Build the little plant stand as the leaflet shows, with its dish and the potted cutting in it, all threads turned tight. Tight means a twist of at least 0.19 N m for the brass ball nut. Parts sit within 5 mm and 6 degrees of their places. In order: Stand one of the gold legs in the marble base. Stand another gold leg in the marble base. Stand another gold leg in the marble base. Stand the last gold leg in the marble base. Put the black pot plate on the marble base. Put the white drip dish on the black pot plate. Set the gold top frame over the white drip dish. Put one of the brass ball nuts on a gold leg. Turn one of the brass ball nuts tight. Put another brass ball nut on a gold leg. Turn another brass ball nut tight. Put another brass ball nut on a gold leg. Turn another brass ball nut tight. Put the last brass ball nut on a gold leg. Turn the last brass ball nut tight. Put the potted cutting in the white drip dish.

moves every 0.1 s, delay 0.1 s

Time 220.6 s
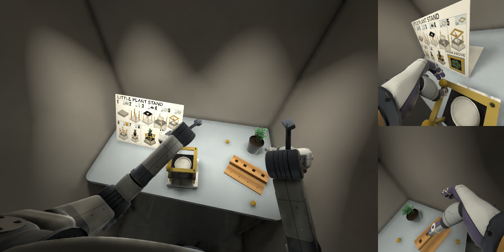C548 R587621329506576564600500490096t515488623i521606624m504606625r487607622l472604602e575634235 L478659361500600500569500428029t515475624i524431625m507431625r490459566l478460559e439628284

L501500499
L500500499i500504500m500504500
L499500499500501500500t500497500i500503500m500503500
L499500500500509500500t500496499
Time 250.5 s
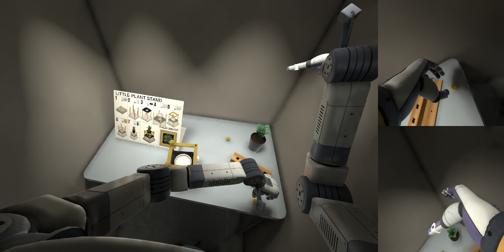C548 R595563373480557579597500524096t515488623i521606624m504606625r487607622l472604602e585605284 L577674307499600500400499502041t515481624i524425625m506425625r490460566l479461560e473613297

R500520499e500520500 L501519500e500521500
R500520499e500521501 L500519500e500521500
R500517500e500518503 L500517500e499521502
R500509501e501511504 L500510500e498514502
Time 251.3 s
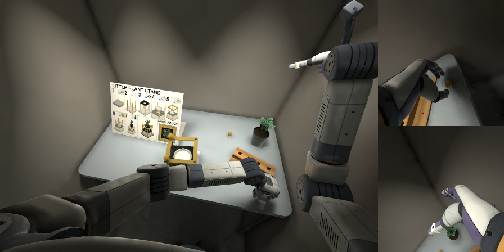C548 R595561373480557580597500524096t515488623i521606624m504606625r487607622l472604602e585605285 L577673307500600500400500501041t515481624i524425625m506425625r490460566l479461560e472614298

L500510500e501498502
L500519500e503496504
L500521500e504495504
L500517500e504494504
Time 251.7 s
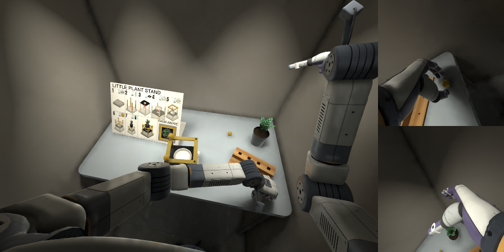C548 R595561373480557580597500524096t515488623i521606624m504606625r487607622l472604602e585605285 L577678307499600500400499502041t515481624i524425625m506425625r490460566l479461560e473613298

L500510500e503496502
hold
L500501500
hold
Lt500495500i500505500m500505500
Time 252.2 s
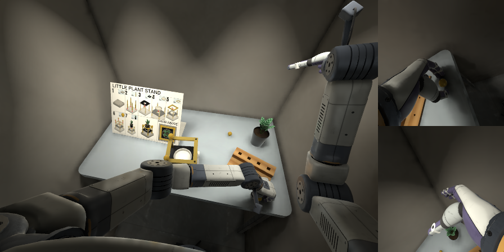C548 R595561373480557580597500524096t515488623i521606624m504606625r487607622l472604602e585605285 L577682307500600500400500501041t515481624i524425625m506425625r490460566l479461560e474612299

hold
Lt500495500i500505500m500505500
Lt500496500i500505500m500505500
Lt500497500i500505500m500505500
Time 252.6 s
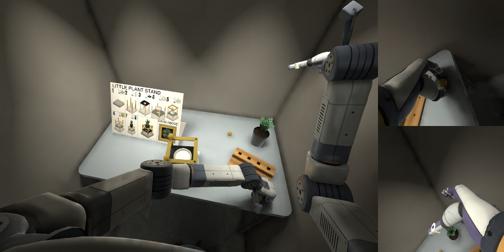C548 R595561373480557580597500524096t515488623i521606624m504606625r487607622l472604602e585605285 L577682307500600500400500502029t515475624i524432625m506431625r490460566l479461560e474612299

Lt500497500i500505500m500505500
Lt500497500i500505500m500505500
Lt500496500i500505500m500505500
Lt500496500i500505500m500505500
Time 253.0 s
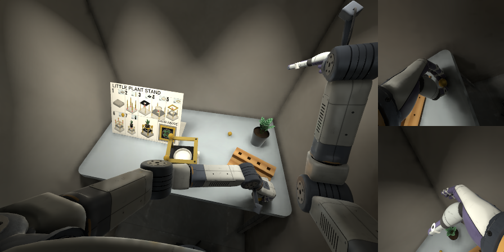C548 R595561373480557580597500524096t515488623i521606624m504606625r487607622l472604602e585605285 L577682307500600500400500502021t516473624i524437625m506437625r490460566l479461560e474612299

Lt500499500i500501500m500501500
Lt500491498i499504499m500504498r500500499l500500499
Lt501483495i499507497m500507496r500500497l500500497
Lt502478493i498510496m500510495l501500497
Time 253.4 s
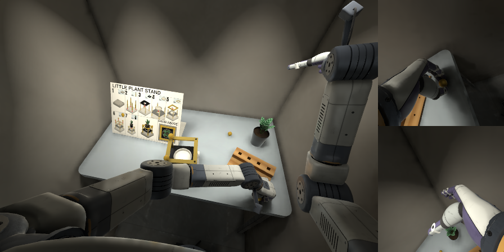C548 R595561373480557580597500524096t515488623i521606624m504606625r487607622l472604602e585605285 L577682307500600500400500502018t515472624i524439626m506438626r490460565l479461559e474612299

Lr500500497
Lt502479493i498511497m499511496r500500497l501499498
Ll500500498
Lr500500497l500500498
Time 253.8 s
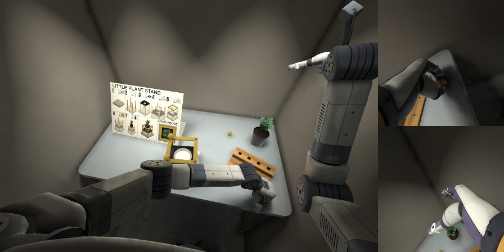C548 R595561373480557580597500524096t515488623i521606624m504606625r487607622l472604602e585605285 L577682307500600500400500501016t515470624i524439625m506439625r490460561l479460556e474612299

Ll501501501
hold
hold
Ll501501502
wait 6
L500490500
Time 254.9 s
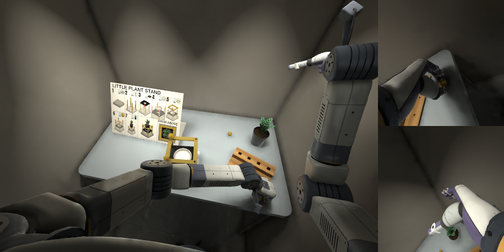C548 R595561373480557580597500524096t515488623i521606624m504606625r487607622l472604602e585605285 L577682307500600500400500502016t515470624i524439626m506439625r490460560l480462557e474612299

L500482500
L500486500
hold
L500499500
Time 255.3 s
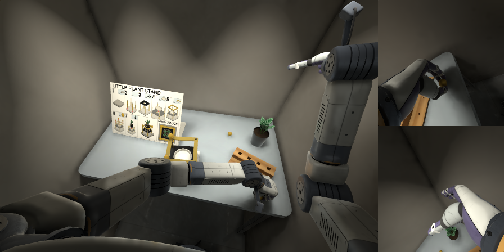C548 R595561373480557580597500524096t515488623i521606624m504606625r487607622l472604602e585605285 L577677307500600500400500502016t515470624i524439626m506439625r490460560l480462557e473611301

hold
L499498500500500499500
L496491501501499496500
L490483503503497492500
L481477505506495488500
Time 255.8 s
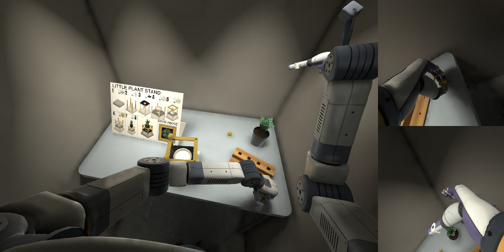C548 R595561373480557580597500524096t515488623i521606624m504606625r487607622l472604602e585605285 L575674307503600502400503500016t515470624i524439626m506439625r490460560l480462557e467612302

L472473506507494485500
L464470509508494484500
L458469511508493484500
L456469512507493486500
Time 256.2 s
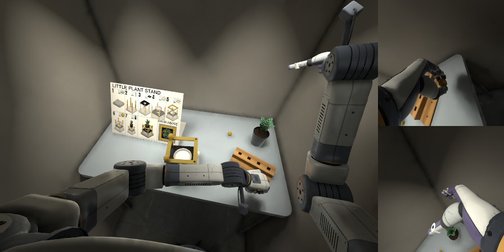C548 R595561373480557580597500524096t515488623i521606624m504606625r487607622l472604602e585605285 L564662311524596514403525493016t515470624i524439626m506439625r490460560l480462557e443619299

L455470513506493490500
L454471514505493494500
L455473514503493497500
L454474515501492500500
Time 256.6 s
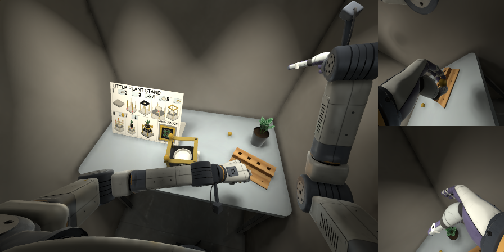C548 R595561373480557580597500524096t515488623i521606624m504606625r487607622l472604602e585605285 L545649317535590525409539486016t515470624i524440626m506439625r490460560l480462557e422619294

L454475515499492503500e462482502
L454475516496492506500
L454476517493492509500
L457480517490492512500
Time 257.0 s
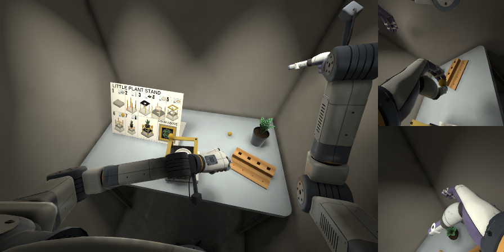C548 R595561373480557580597500524096t515488623i521606624m504606625r487607622l472604602e585605285 L528639322529592526410535476016t515470624i524440626m506439625r490460560l480462557e410613295

R500500500 L461485516488493513500
L467490514486493513500
L474496511486494512500
L483502509488495510500
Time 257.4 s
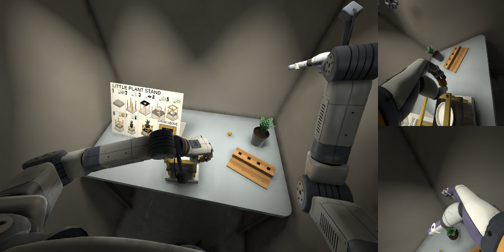C548 R595561373480557580597500524096t515488623i521606624m504606625r487607622l472604602e585605285 L509633329509599510409512461016t515470624i524440626m506439625r490460560l480462557e401599302

L490506506491496507500
L496505502
L499502500
hold
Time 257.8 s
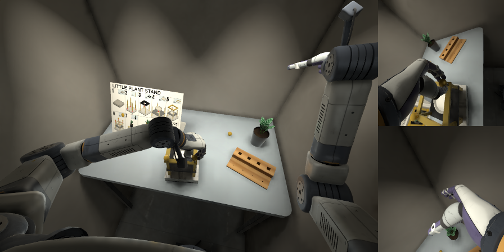C548 R595561373480557580597500524096t515488623i521606624m504606625r487607622l472604602e585605285 L504635330500600500410500456016t515470624i524439626m506439625r490460560l480462557e402598304

hold
L501505500
L501509500
L501509500
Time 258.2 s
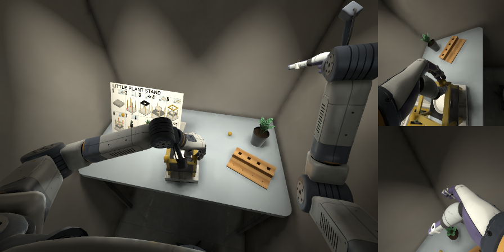C548 R595561373480557580597500524096t515488623i521606624m504606625r487607622l472604602e585605285 L505635330500600500410500456016t515470624i524439626m506439625r490460560l480462557e402599304

L500506501
L500504500
hold
L500500500
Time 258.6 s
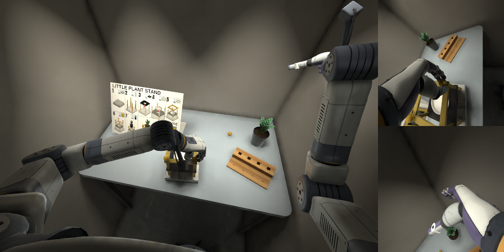C548 R595561373480557580597500524096t515488623i521606624m504606625r487607622l472604602e585605285 L505638330500600500410500456016t515470624i524439626m506439625r490460560l480462557e402600303

hold
hold
L500501500500503500500
L500502500500507500500
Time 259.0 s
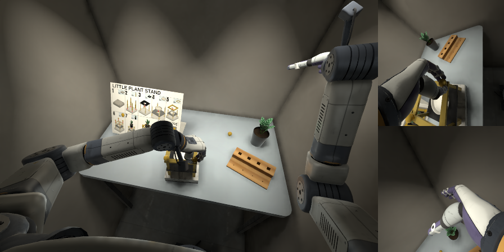C548 R595561373480557580597500524096t515488623i521606624m504606625r487607622l472604602e585605285 L505639330500600500409500458016t515470624i524439626m506439625r490460560l480462557e402600303

L499502500500515500500
L499501500500523501500
L500501500500535501500e502479518
L500501500499543500500
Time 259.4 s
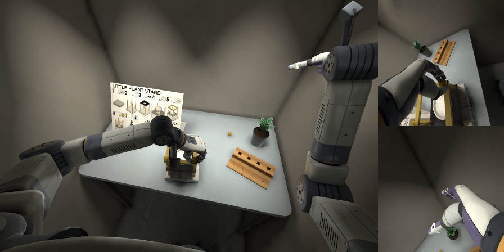C548 R595561373480557580597500524096t515488623i521606624m504606625r487607622l472604602e585605285 L505639330500600501401500490016t515470624i524440626m506439625r490460560l480462557e402594308

L499501501499549500500
L500501501500551500500
L501501500500552500500
L501501500500553500500
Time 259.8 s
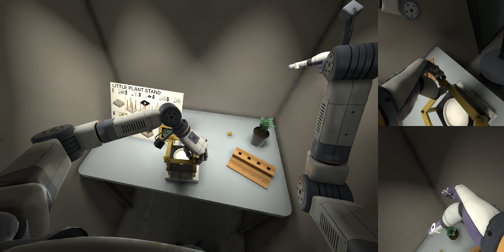C548 R595561373480557580597500524096t515488623i521606624m504606625r487607622l472604602e585605285 L505639330500600501419500559016t516470624i524440626m506440625r490460560l480462557e413590316

L500501501500553501500
L500501501500553501500e546487520
L501501501500553501500
L501501501500552501500e543486513
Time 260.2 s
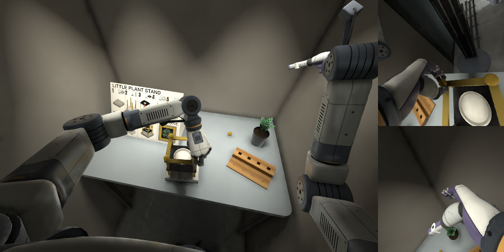C548 R595561373480557580597500524096t515488623i521606624m504606625r487607622l472604602e585605285 L505639331501600500483500599016t516470624i524439626m506440625r490460560l480462557e431586324

L501501500500546501500e538480513
L501501500501537501500e530472513
L500501500501523501500
Le508491503
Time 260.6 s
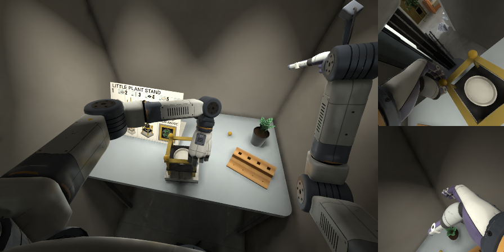C548 R595561373480557580597500524096t515488623i521606624m504606625r487607622l472604602e585605285 L505639331501600500536500593016t516470624i524439626m506440625r490460560l480462557e442577328

hold
hold
L500501500500497500500t501482494i498509497m500509496l500501501
L500501500500491500500t500492498i499504499m500504499
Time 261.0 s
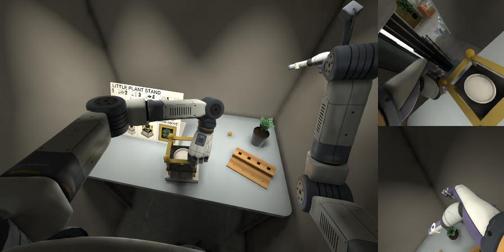C548 R595561373480557580597500524096t515488623i521606624m504606625r487607622l472604602e585605285 L505639331500600500537500593016t516470624i524439626m506440625r490460560l480462557e443576329

L500501500500480500500t500501500i500499500m500499500l500499500
L500501501500469500500t500503500i500497500m500497500l500499499
L500501501500459500500t501504500i500495500m500495500e467505495
L499500500500452500500t500506500i500491500m500492500r500500502l500500501
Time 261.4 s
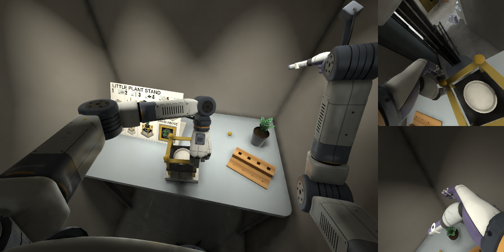C548 R595561373480557580597500524096t515488623i521606624m504606625r487607622l472604602e585605285 L505639331500600500503500600021t515473624i524437626m506437626r490460559l479462557e437578328

L499499500500448500500t500503500r500501503
L499499500500449499500t499501500i500497499r500500502
L499499499501448499500m500500499r500500502l501499501e453500484
L499500499501448499500i500501500r500500502
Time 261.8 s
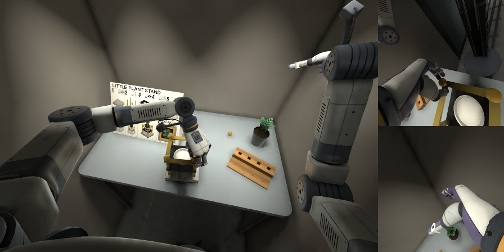C548 R595561373480557580597500524096t515488623i521606624m504606625r487607622l472604602e585605285 L505639331499600500435499576032t515477624i524430625m506430626r490460562l479462558e420580323

L500499499500450499500t500499500l500499501
L500500499500454499500r500500502l500500501
L500500499500456499500m500500501r500500502l500500501
L500500499500457499500e484508486
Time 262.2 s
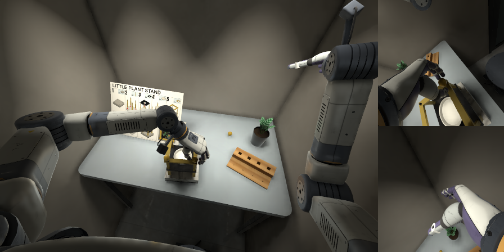C548 R595561373480557580597500524096t515488623i521606624m504606625r487607622l472604602e585605285 L504639330499600500400499507030t515476624i524430626m506431625r490460564l479461559e402579315

L500500499500458500500r500499502
L500500499501457500500
L501499500501455500500
L501499500501452500500
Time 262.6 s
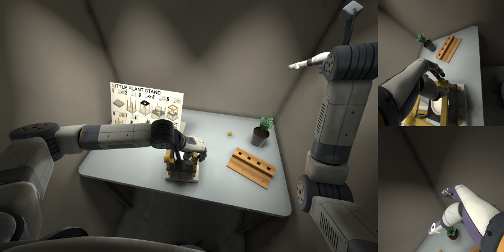C548 R595561373480557580597500524096t515488623i521606624m504606625r487607622l472604602e585605285 L504639330500600500411500454030t515476624i524430626m506431626r490460566l479461560e400585311

L501500501500449500500
L501500500500448500500
L501500500500449501500e545532500
L501500500501455501500
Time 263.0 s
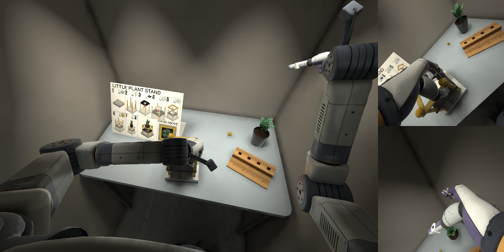C548 R595561373480557580597500524096t515488623i521606624m504606625r487607622l472604602e585605285 L505639330501600499465500406030t515476624i524431626m506431626r490460566l479461560e410599309

L501500500501464502500
L500501499500479502500
hold
L499500500500498501500
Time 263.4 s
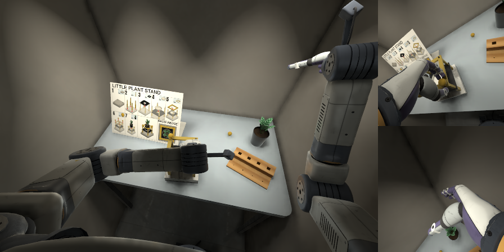C548 R595561373480557580597500524096t515488623i521606624m504606625r487607622l472604602e585605285 L505639330501600500507500400030t515476624i524431626m506431626r490460566l479461560e424608308

L499500500
hold
hold
hold
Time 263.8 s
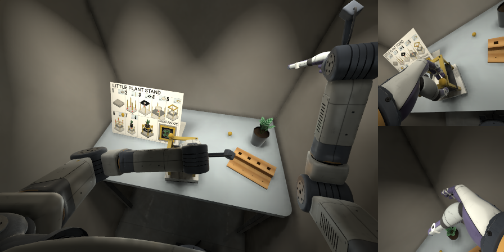C548 R595561373480557580597500524096t515488623i521606624m504606625r487607622l472604602e585605285 L505639330500600501508501400030t515476624i524431626m506431626r490460566l479461560e425608308

Lt500496500i500506500m500506500
hold
Lt500496500
Lt500501500m500501499
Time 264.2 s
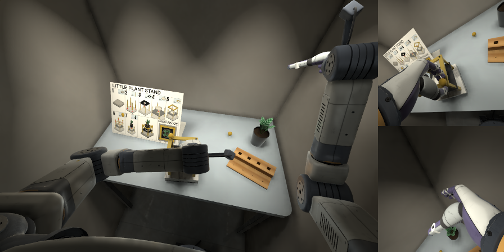C548 R595561373480557580597500524096t515488623i521606624m504606625r487607622l472604602e585605285 L505639330500600500508500400021t515472624i524436626m506436626r490460566l479461560e425608308

Lt500495499i500503499m500504498r500500499l500500499
Lt501488497i499507498m500507497r500500497l500500497
Lt502481494i498510497m500510496l501500497
Lt501483494r500500497
Lt501484495i499509497r500500497l501499497
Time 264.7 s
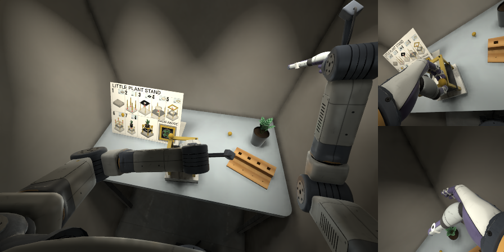C548 R595561373480557579597500524096t515488623i521606624m504606625r487607622l472604602e585605285 L505639330500600500508500400017t516470624i523438625m506437625r490460564l479461557e425608308

Lt501486496
L500499500500505500500t500491498i499506499m500507498r500500497l500500498
L500499500500513500500t500492498i499504499m500506498r499500497l500500498e486490504
L500499500500525500500t500493498m500505498l500500498
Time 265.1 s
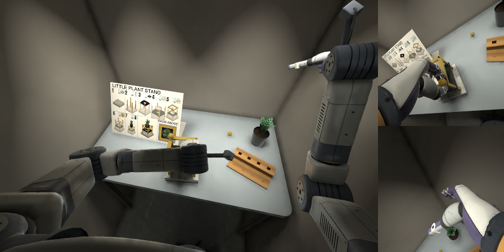C548 R595561373480557580597500524096t515488623i521606624m504606625r487607622l472604602e585605285 L505639330500600501503501400018t516470624i524438625m506437625r491460560l479460554e424607308

L500500500499540500500t500494499i499503499m500504499r500499497l500499498
L499500499499550500500r500499498
L499500499500553500500t500493498l500499499e457465502
L499500500500552499500m500504498r500499499l500499499
